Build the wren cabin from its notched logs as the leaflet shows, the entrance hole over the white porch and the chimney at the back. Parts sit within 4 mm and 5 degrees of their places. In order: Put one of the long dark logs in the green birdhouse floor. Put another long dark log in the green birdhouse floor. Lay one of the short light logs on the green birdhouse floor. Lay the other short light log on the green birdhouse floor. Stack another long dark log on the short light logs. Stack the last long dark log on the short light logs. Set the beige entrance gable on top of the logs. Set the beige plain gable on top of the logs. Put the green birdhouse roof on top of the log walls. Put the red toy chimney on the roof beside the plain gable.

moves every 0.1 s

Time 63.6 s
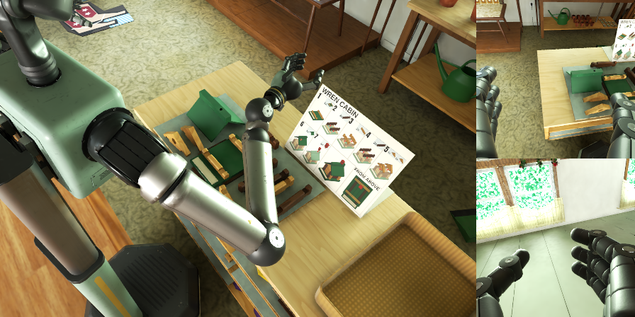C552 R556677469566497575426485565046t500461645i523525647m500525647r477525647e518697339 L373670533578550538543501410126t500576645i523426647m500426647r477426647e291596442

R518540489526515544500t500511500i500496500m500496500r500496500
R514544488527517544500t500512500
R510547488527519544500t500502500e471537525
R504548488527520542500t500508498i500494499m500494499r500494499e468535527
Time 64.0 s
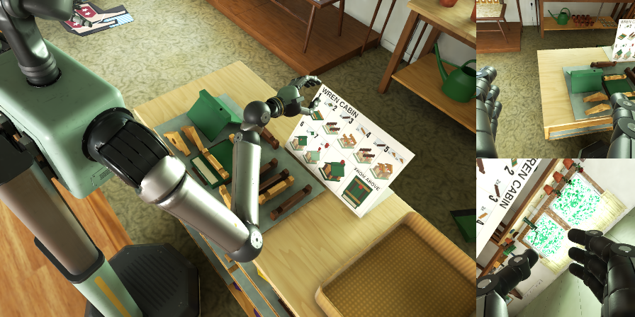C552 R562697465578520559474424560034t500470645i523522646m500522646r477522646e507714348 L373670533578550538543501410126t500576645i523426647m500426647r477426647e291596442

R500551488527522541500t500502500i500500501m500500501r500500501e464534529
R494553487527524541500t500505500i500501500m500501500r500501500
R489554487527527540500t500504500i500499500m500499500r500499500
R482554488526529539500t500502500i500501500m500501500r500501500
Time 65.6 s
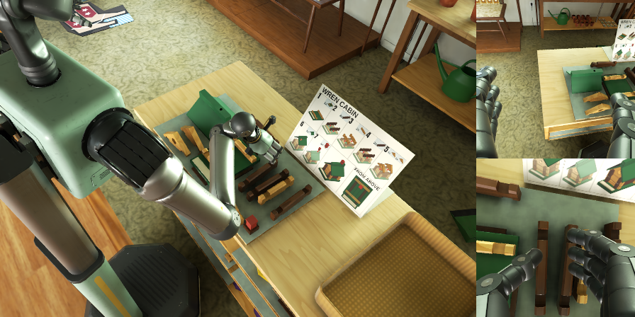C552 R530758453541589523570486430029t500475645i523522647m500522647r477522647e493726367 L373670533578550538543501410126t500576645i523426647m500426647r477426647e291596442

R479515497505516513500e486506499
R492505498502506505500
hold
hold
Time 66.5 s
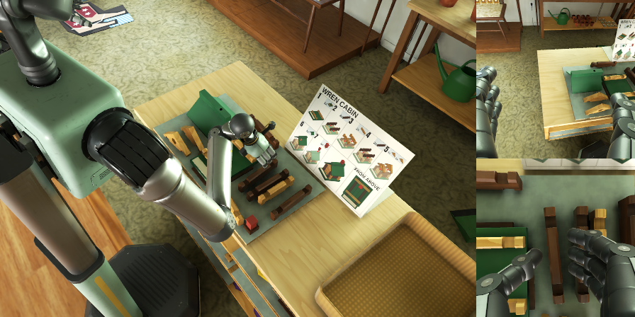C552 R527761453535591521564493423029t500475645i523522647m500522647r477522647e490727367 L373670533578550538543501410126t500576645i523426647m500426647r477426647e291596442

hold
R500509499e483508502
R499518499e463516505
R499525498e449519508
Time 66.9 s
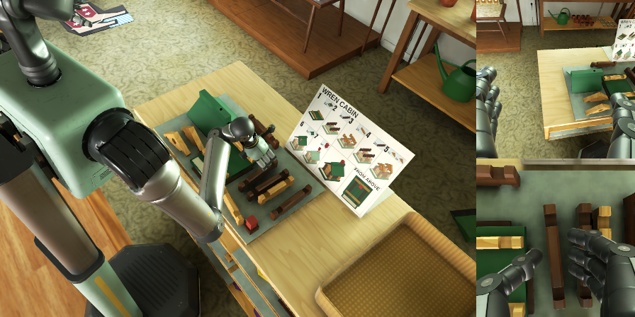C552 R527766453535591521564493424029t500475645i523522647m500522647r477522647e482731368 L373670533578550538543501410126t500576645i523426647m500426647r477426647e291596442

R499526498e447515511
R499525498e454510511
R500519498e465506510
R500510498e481502506
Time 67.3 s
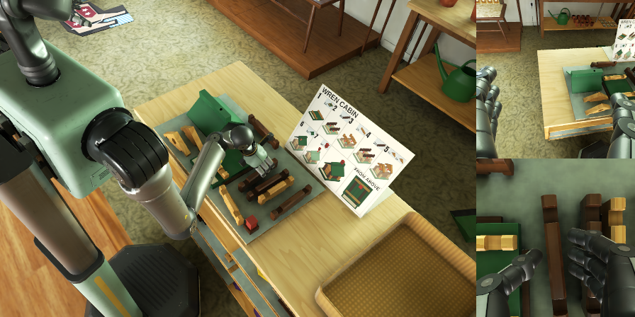C552 R526776453535591521564493424029t500475645i523522647m500522647r477522647e463736372 L372670533578550538543501410126t500576645i523426647m500426647r477426647e291596442

hold
R501500498
hold
hold
hold
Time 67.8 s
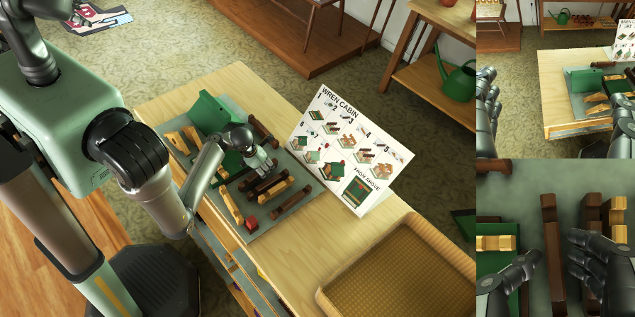C552 R526776452535591522564493424029t500475645i523522647m500522647r477522647e461736373 L373670533578550538543501410126t500576645i523426647m500426647r477426647e291596442

hold
R500504501500500499500
R500508502500500498500
R500509501
R500507499
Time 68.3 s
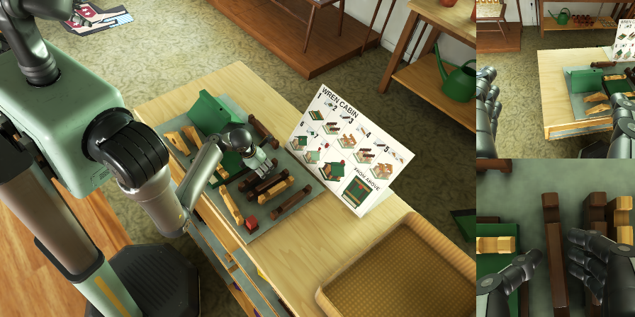C552 R527779453537590521564492424029t500475645i523522647m500522647r477522647e457736374 L373670533578550538543501410126t500576645i523426647m500426647r477426647e291596442

R500507498
R500507499
R500506499
R500505498
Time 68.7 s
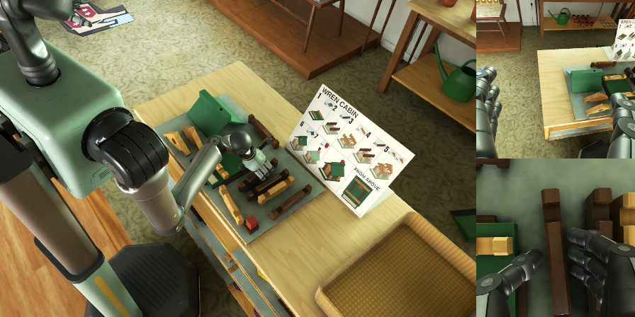C552 R527781453537590521564492424029t500475645i523522647m500522647r477522647e454736375 L373670533578550538543501410126t500576645i523426647m500426647r477426647e291596442

R500504498
R500504499
hold
hold
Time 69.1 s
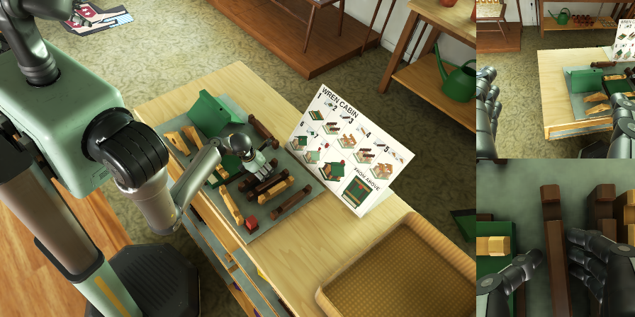C552 R526784453537590521564492424029t500475645i523522647m500522647r477522647e452736376 L373670533578550538543501410126t500576645i523426647m500426647r477426647e291596442

hold
R501500498t500503500i500496500m500496500r500496500
R501500497t500504500i500495500m500495500r500495500
Ri500495500m500495500r500495500
Rt500504500i500495500m500495500r500495500
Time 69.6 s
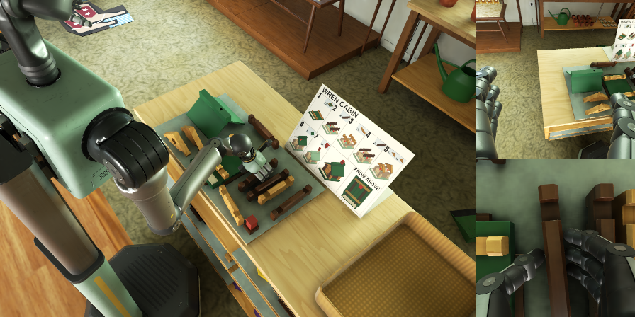C552 R527784453537590521564492424022t500478645i523518647m500518647r477518647e451736376 L373670533578550538543501410126t500576645i523426647m500426647r477426647e291596442

Rt500504500
Rt500501500i500499500m500499500r500499500
Rt500508497i500496498m500496498r500496498
Rt500516493i500492496m500491496r500491496
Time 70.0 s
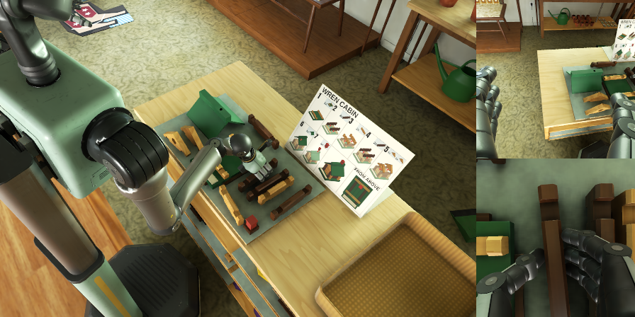C552 R527784453537590521564492424019t500480645i523516647m500516647r477516647e451736376 L373670533578550538543501410126t500576645i523426647m500426647r477426647e291596442

R501497499t500521490i500489495m500488495r500488495
R501487499t500521491i500490496
R500477501t500521491i500490497m500488496
R495470506500501499500r500489496
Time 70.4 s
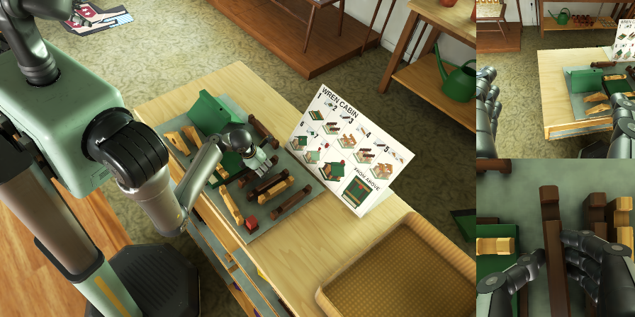C552 R526777454537590521564492423016t500482644i523514646m500516646r477515646e457736374 L373670533578550538543501410126t500576645i523426647m500426647r477426647e291596442

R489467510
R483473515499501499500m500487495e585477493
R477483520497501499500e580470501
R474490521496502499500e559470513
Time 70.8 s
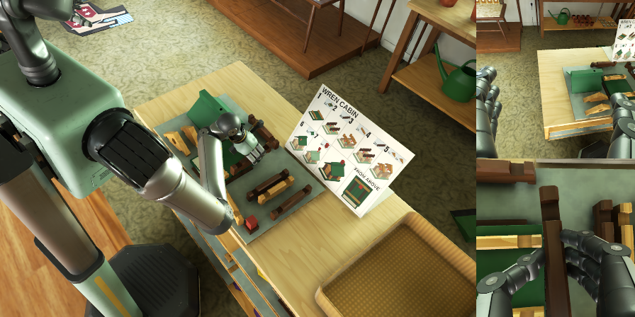C552 R518768461541590518562488422016t500482644i523514646m500516647r477515646e489728372 L373670533578550538543501410126t500576645i523426647m500426647r477426647e291596442

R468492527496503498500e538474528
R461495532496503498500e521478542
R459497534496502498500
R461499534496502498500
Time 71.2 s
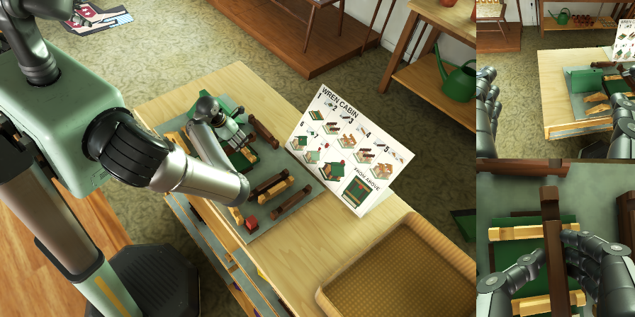C552 R503766475545589511558480421016t500482644i523513646m500516647r477515646e500717389 L373670533578550538543501410126t500576645i523426647m500426647r477426647e291596442

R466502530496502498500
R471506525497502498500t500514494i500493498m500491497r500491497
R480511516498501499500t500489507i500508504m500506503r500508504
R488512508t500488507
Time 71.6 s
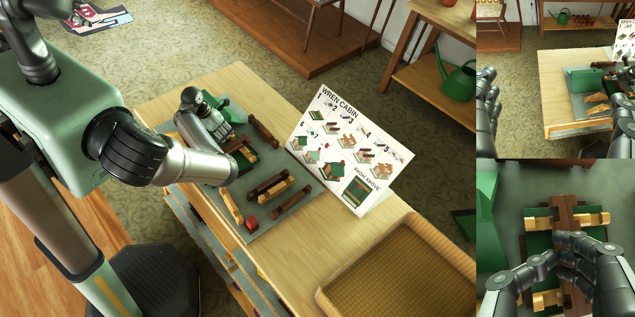C552 R492770484548588506555475420001t500492641i523508645m500511645r477509645e492716404 L373670533578550538543501410126t500576645i523426647m500426647r477426647e291596442

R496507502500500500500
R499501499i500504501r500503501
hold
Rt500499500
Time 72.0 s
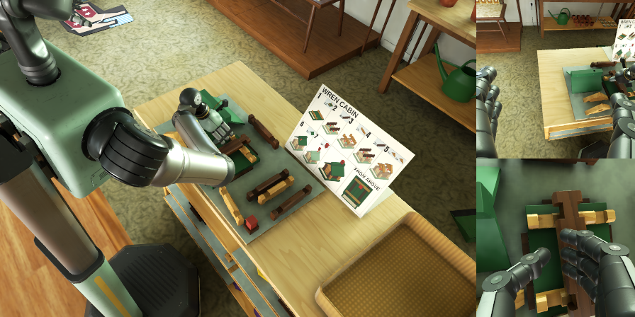C552 R491771485548588506555475420011t500485645i523514647m500514646r477514647e489717404 L373670533578550538543501410126t500576645i523426647m500426647r477426647e291596442

Rt500498500i500501500m500502500r500501500
R502498497500500503500t500495500i500504500m500505500r500505500
R506496495499500506500t500492500i500508500m500508500r500508500
R510494494499500509500t500490500i500510500m500510500r500511500
R511493493499500511500t500488500i500511500m500511500r500511500
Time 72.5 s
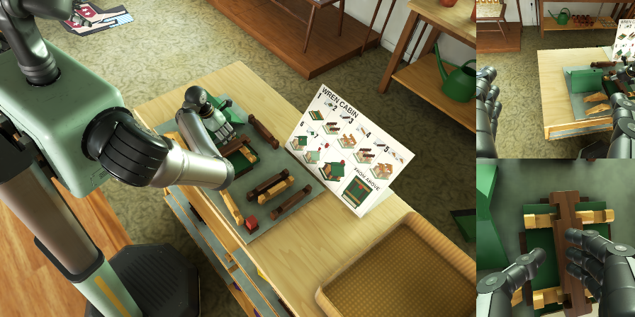C552 R493770484541591505557479421025t500478645i523521647m500521647r477521647e489719402 L373670533578550538543501410126t500576645i523426647m500426647r477426647e291596442

R512494492499500512500t500488500i500512500m500512500r500512500
R512495493499500512500t500488500i500511500m500511500r500511500
R511496494498500511500m500508500
R509499494498499509500
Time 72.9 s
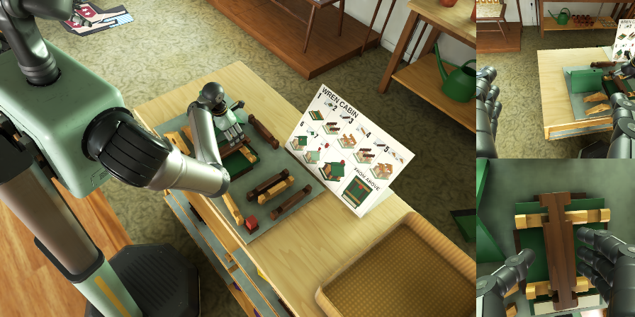C552 R498768481524597503560487421050t500465645i523533647m500533647r477534647e485722399 L373670533578550538543501410126t500576645i523426647m500426647r477426647e291596442

R508503495499500507500
R506506495500500505500
R503504497
hold
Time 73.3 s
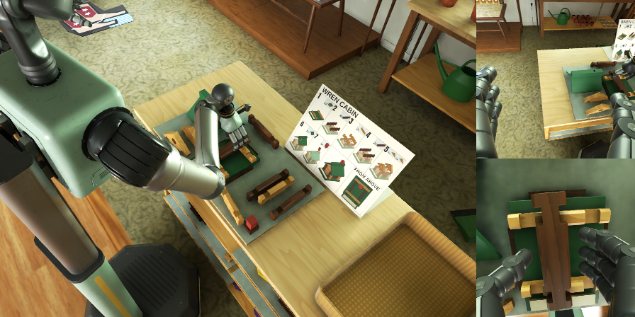C552 R500770480516599502561491422054t500463645i523535647m500535647r477535647e482724398 L373670533578550538543501410126t500576645i523426647m500426647r477426647e291596442

hold
R500506498
R500513498
R500515499499500500500
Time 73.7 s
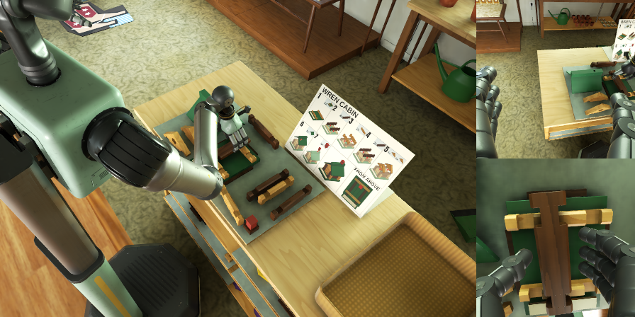C552 R500773480516599502561491421054t500463645i523535647m500535647r477535647e480725398 L373670533578550538543501410126t500576645i523426647m500426647r477426647e291596442

R500514499
R500513498
R500510498
R500505498
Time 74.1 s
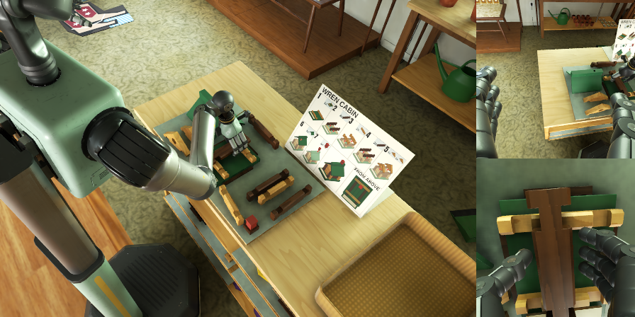C552 R500779480516599501561490422054t500463645i523535647m500535647r477535647e475726399 L373670533578550538543501410126t500576645i523426647m500426647r477426647e291596442

hold
R500499499
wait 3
R500499499501500500500t500504500i500496500m500497500r500496500
Rt500505500i500495500m500493500r500495500
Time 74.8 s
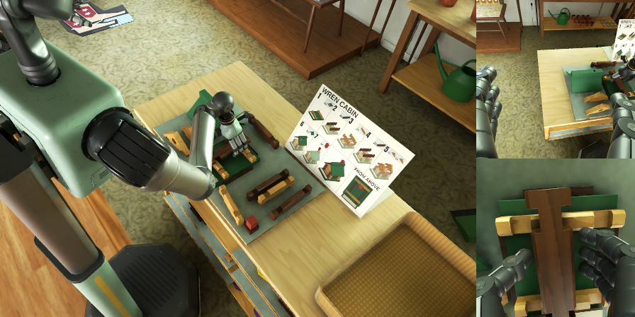C552 R500779480516599501561491422054t500464645i523534647m500535647r477534647e475726398 L373670533578550538543501410126t500576645i523426647m500426647r477426647e291596442

R500499499t500505500i500494500m500495500r500495500
Rt500505500i500494500m500495500r500495500
Rt500505500i500495500m500495500r500495500
Rt500503500i500499500m500499500r500499500
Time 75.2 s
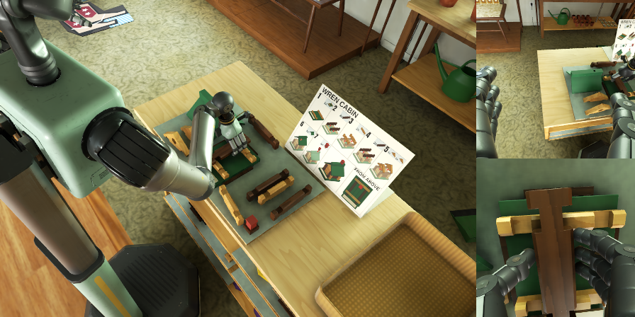C552 R500779480516599501561491422042t500469645i523528647m500529647r477529647e475726398 L373670533578550538543501410126t500576645i523426647m500426647r477426647e291596442

Rt500508498i500496499m500497499r500497499
Rt500516495i500491497m500493498r500493498
Rt500522492i500488496m500489497r500489497
Rt500521493
Rt500521493i500487497m500489497r500488497e497503495
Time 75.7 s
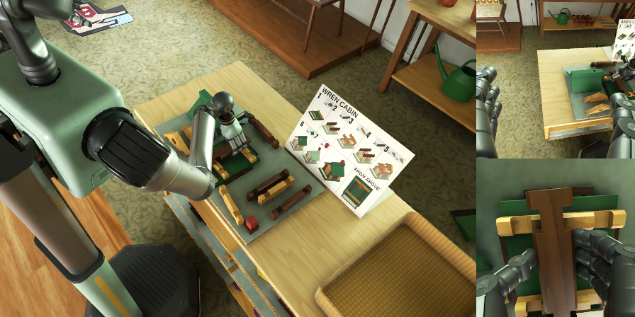C552 R500779480516599501561491422039t500471644i523527646m500527646r477528646e475726398 L373670533578550538543501410126t500576645i523426647m500426647r477426647e291596442

Re496505491
hold
Re497504494
R500495499 L501501499497498499500t500497500i500503500m500503500r500503500e496506503
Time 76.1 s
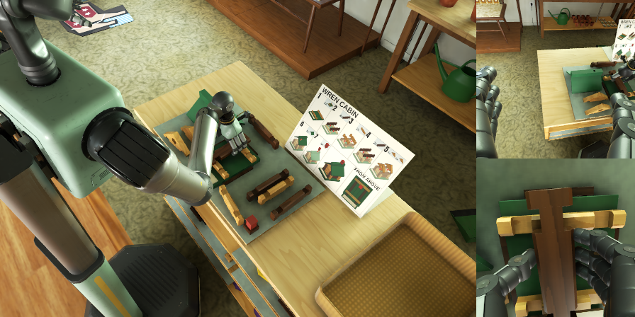C552 R500779480516599501561491422039t500471644i523527646m500527646r477527646e474728395 L373670533578550538544500410126t500576645i523426647m500426647r477426647e291596442

R500486498 L503507502487493494500t500494500i500506500m500506500r500506500e487518509
R500476499501501500500 L505513506475487489500t500491500i500509500m500509500r500509500e486521518
R497471500504503500500e508499495 L507519510464482485500t500490500i500510500m500510500r500510500
R495471501508506501500e504502491 L512524510457478484500t500490500i500510500m500510500r500510500
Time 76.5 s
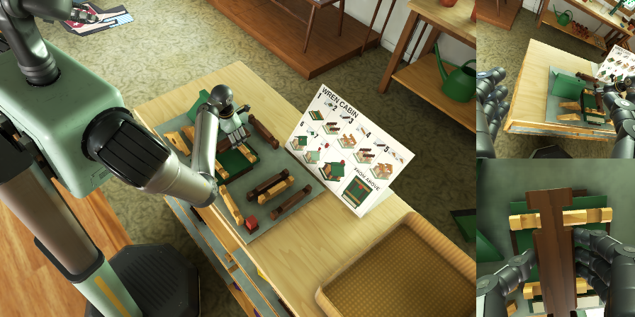C552 R500770480517599504560493420039t500471644i523527646m500527646r477527646e477728394 L375676536579550534555464425113t500567645i523436647m500436647r477436647e286603449

R494479500512508501500 L515526509454476484500t500492500i500510500m500510500r500510500
R492487500514510501500 L518525508453476484500t500494500i500510500m500510500r500510500
R491492499515511501500 L520524506453476486500t500494500i500511500m500511500r500511500
R491493500515512500500 L521525505452476487500t500493500i500511500m500511500r500511500
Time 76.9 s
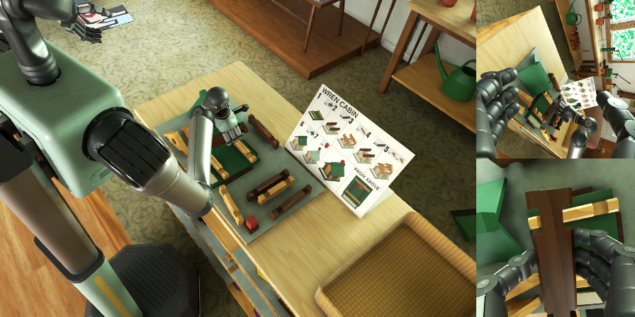C552 R496763481517596523546513412039t500471644i523527646m500527646r477527646e474731387 L383689541581553525554416500090t500557646i523450647m500450647r477450647e284613464

R491494501515512500500 L524525503451476489500t500492499i500511500m500511500r500511500
R492494501515511500500 L527525502451477491500t500492499i500511500m500511500r500511500
R491494500516511500500 L530525501450476492500t500491500i500512500m500512500r500512500
R490494501516511500500 L531523499451476494500t500491500i500512500m500512500r500512500
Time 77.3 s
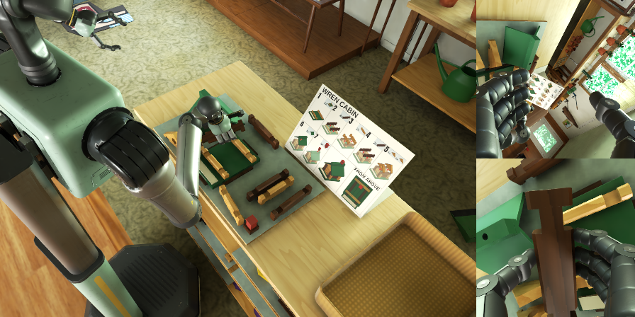C552 R492761483522588541531534411039t500471644i523527646m500527646r477527646e466734380 L395700542582555514529438573067t500549645i523464647m500464647r477464647e286626480

R490494501515511501500 L533521496451476496500t500490500i500511500m500511500r500511500
R491494500515511501500 L535521493451476498500t500490500i500505500m500505500r500505500
R491494500515511500500 L537520491451476500500t500490500i500504500m500504500r500504500
R491494501515511499500 L539518490451476502500t500489500
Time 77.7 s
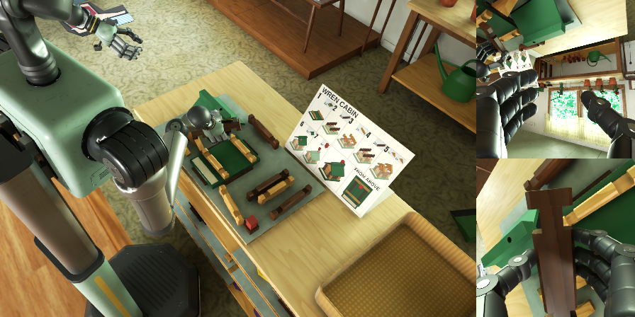C552 R488758484529578555516553417039t500471644i523527646m500527646r477527646e447736375 L411710540582558501495505600049t500538645i523471647m500471647r477471647e291642494

R491494501515511500500 L541517488451475504500t500496500
R491494501516511500500e469497483 L542516485451475507500t500493499i500505499m500505499r500505499
R491494501515511500500e489499480 L541514482452476509500t500498500i500501500m500501500r500501500
R490494501516511500500e493499482 L543512479452475512500t500495500
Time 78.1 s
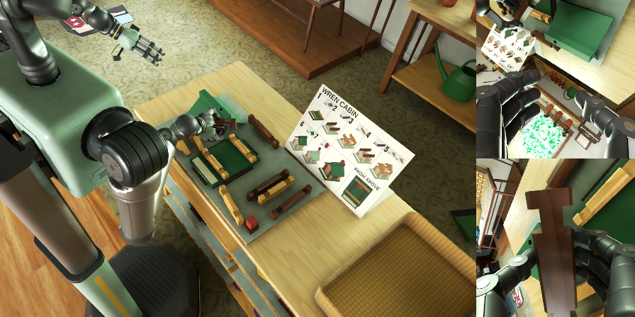C552 R484755485539565566502571429039t500471644i523527646m500527646r477527646e435736367 L429717534578561487459566563040t500532645i523474647m500474647r477474647e304660507

R491494501516511500500e487497486 L543510476454474514500t500493498i500502499m500502499r500502499
R489495501516511500500e482496490 L544508473454473517500t500497500i500499500m500499500r500499500
R490494501515511500500e484496493 L541506472457474519500
R489494502515511500500e492498495 L542505469457473522500e555521518
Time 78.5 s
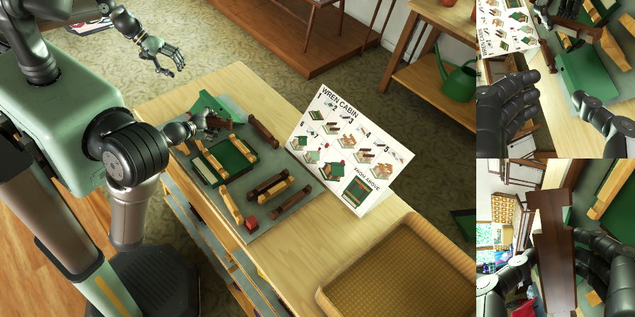C552 R481753486549551571493583445039t500471644i523527646m500527646r477527646e428734362 L445721524571565474433574499036t500528645i523474646m500474646r477474646e324674516

R491494502515511501500e496498497 L540503467460472524500e556514515
R492495501514510501500e500500500 L539502464462471527500e557512511
R492495501512508500500e502501502 L538500460464470529500
R494496501510507500500e500500504 L533501462467470530500e556502506
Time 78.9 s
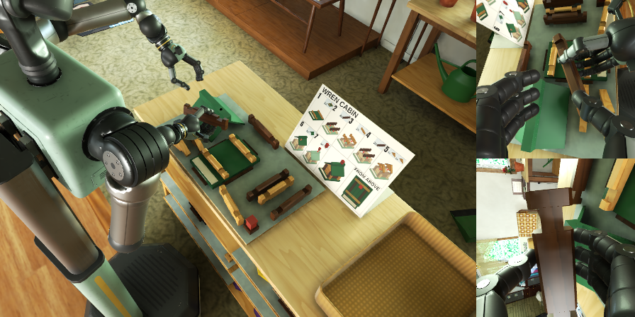C552 R477751487559537572485592465039t500471644i523527646m500527646r477527646e428734361 L462722509559571461427526436038t500529645i523473647m500473647r477473647e349680521

R495497501508506500500e499500505 L522507471473473528500e544497503
R496497500506504500500e501500505 L511515481481479522500e528496502
R497498499503502500500e502501503 L504521488490488512500e513499500
L502520493e504502499
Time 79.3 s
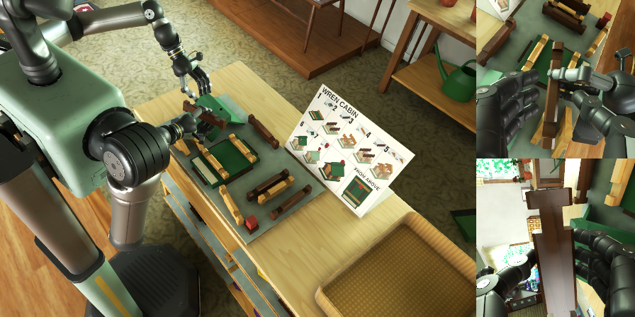C552 R476750488563530571483595474039t500471644i523527646m500527646r477527646e428734362 L469728500549575455449482416038t500529645i523473647m500473647r477473647e362678522

R500499499 L500511497
L500503498
hold
hold
hold
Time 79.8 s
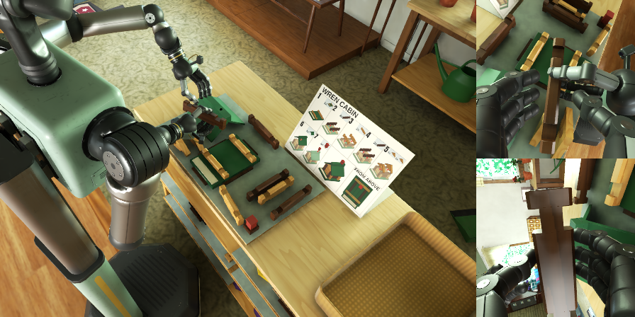C552 R476750488563531571483595474039t500471644i523527646m500527646r477527646e428734362 L469732500549575455450482415038t500529645i523473647m500473647r477473647e361679522

hold
L500498497
hold
L500498498
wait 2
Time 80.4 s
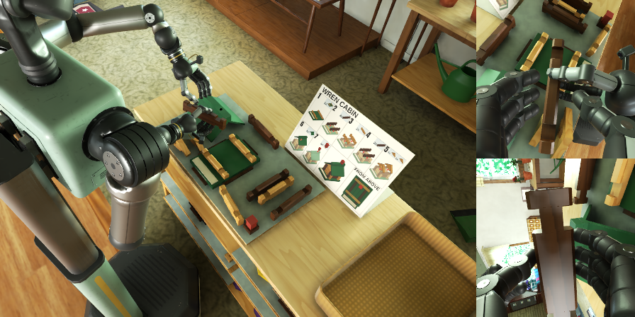C552 R476750488563531571483595474039t500471644i523527646m500527646r477527646e428734362 L469731499549575455450482415038t500529645i523473647m500473647r477473647e361679522

L501508498t500499500i500501500m500501500r500501500
L501517497499499499500t500498500
L501522495t500494498i500503499m500503499r500503499
L501523494499499499500t500498500i500501500m500501500r500501500
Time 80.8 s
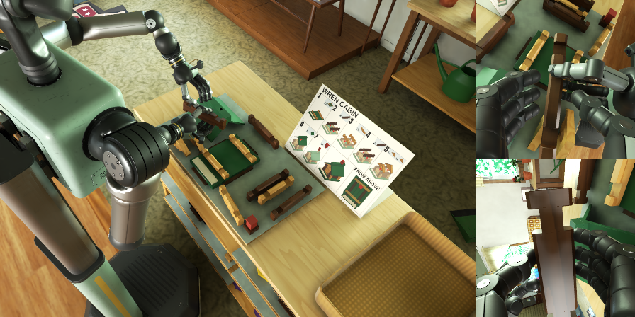C552 R476750488563531571483595474039t500471644i523527646m500527646r477527646e428734362 L469737499550574455450482415035t500527645i523475646m500474646r477474646e361683521

L502520493
L502518493
L501514493t500501500
L500511494t500501500
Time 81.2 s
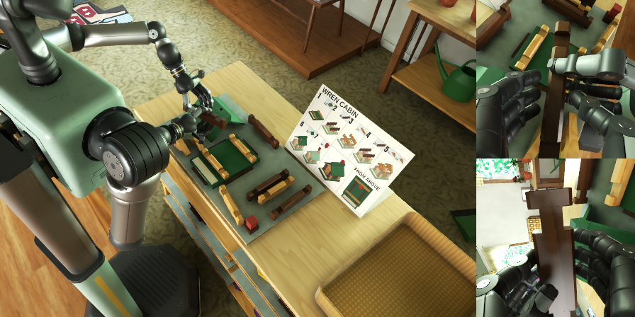C552 R476750488563531571483595474039t500471644i523527646m500527646r477527646e428734362 L470746497550574455451482415034t500526645i523475647m500475647r477475647e361687519

L500506496
hold
L500499499
hold
Lt500499500i500502500m500502500r500502500
Lt500495500i500505500m500505500r500505500
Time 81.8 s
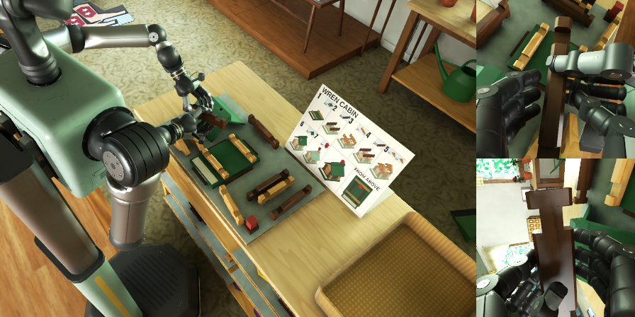C552 R476750488563531571483595474039t500471644i523527646m500527646r477527646e428734362 L470747496550574455451482415034t500527645i523475647m500475647r477475647e361688519

L500499499500500499500t500492500i500508500m500508500r500508500
Lt500490500i500505500m500505500r500505500
Lt500495500i500505500m500505500r500505500
Lt500496500i500505500m500505500r500505500
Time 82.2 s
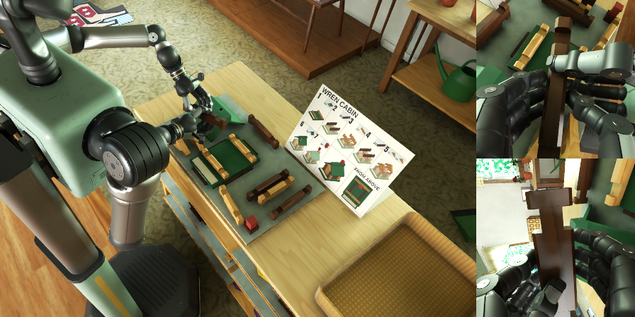C552 R476750488563531571483595474039t500471644i523527646m500527646r477527646e428734362 L470747496551573455451482415020t500519645i523482647m500481647r477481647e361688518

Lt500493497i500504499m500504499r500504499
Lt500484493i500507497m500508497r500508497
Lt500479490i500510496m500510496r500510496
Rt500515496i500490498m500492499r500491498 Lt500481491i500509496m500509496
Rt500505499i500497500m500497500r500497500 Lt500479490i500511496m500511496r500511496
Rt500499500i500501500m500501500r500501500 Lt500478490m500512496r500512496
hold
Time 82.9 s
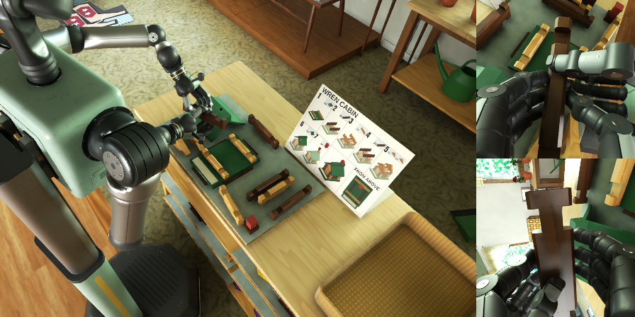C552 R475750488563531571483595474042t500469645i523528647m500528646r477529647e428734362 L470747496551573455451482415016t500517644i523484646m500483646r477483646e361688518

Ri500501500m500501500r500501500
Rt500499500i500501500m500501500r500501500
Rt500497500i500503500m500503500r500503500
Rt500493500i500507500m500507500r500507500
Rm500506500r500506500
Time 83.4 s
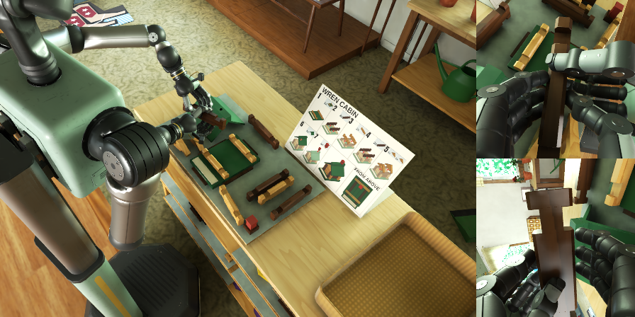C552 R476750488563531571483595474048t500466645i523532647m500532646r477532646e428734362 L470747496551573455451482415016t500517644i523483646m500483646r477483646e361688518

Rt500496500
hold
hold
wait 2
R499499497
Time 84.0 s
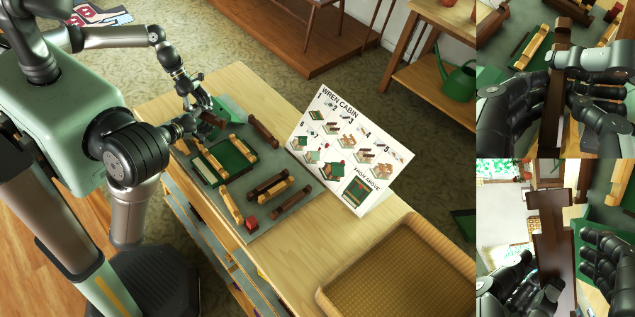C552 R476750488563531571483595474055t500463645i523536647m500535646r477536646e428734362 L470747496551573455451482415016t500517644i523483646m500483646r477483646e361688518

R495497493
R491495488
R485492482
R482491477499500499500
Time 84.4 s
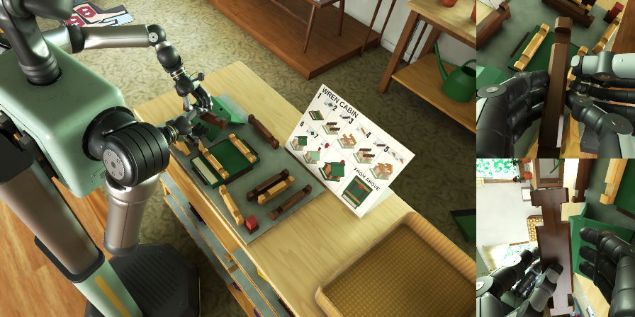C552 R471748482563531571483595474055t500463645i523536647m500535646r477536646e425733358 L470747496551573455451482415016t500517644i523483646m500483646r477483646e361688518

R494496477495498497500
R508502479491496495500
R517506478487495493500e518503485 L502502497501497500500
R520508477485494492500 L504504495503493499500
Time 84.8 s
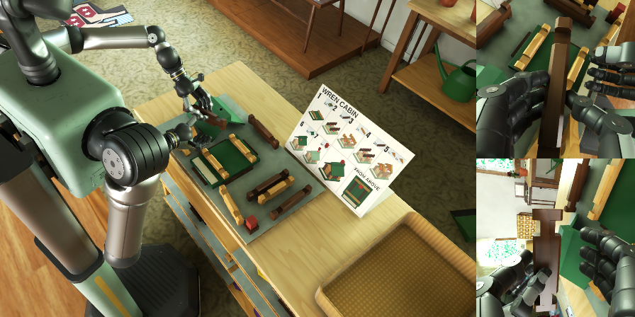C552 R474749473562536570493591459055t500463645i523536647m500535646r477536646e428733350 L471748496552574457453483413016t500517644i523483646m500483646r477483646e361688518

R520508476485494492500 L505506493504489498500
R519508474485494492500 L505507491504486498500
R518508475485494492500 L505508490505484498500
R519508475484494492500 L506509490505482498500
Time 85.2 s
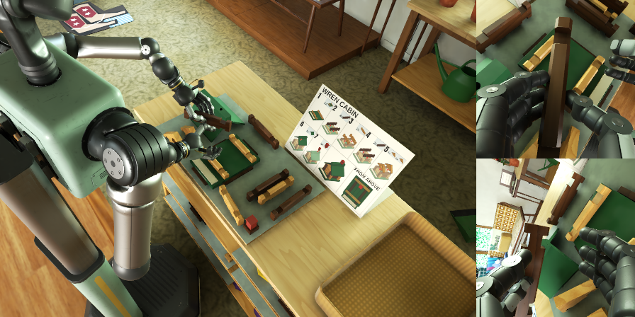C552 R482753463560544566509579439055t500463645i523536647m500536646r477536646e435732342 L473752493562575475472490404016t500517644i523483646m500483646r477483646e356693515

R520507476485495492500e518499487 L508510491505482498500
R520508476485494492500 L508510491506482499500e500514491
R520508476484494492500 L508510490506482500500e505514491
R519508475484494492500 L508510489506482500500e508519487
